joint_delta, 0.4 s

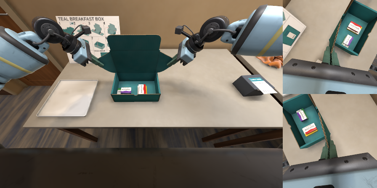R joints 137 41 -110 92 -69 50 -32, 612 -150 169, 26 45 -86, 95 -28 14, 3. L joints 104 48 -62 94 -92 76 -29, 605 210 171, 28 -44 -85, -93 -34 -13, 3. Torso joints 370. Base. Head 0 55. Camera 199 0 481, 57 0 -82, 0 -100 0

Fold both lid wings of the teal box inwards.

R560504428613348423842502 L485528492609401466755502 B500500500
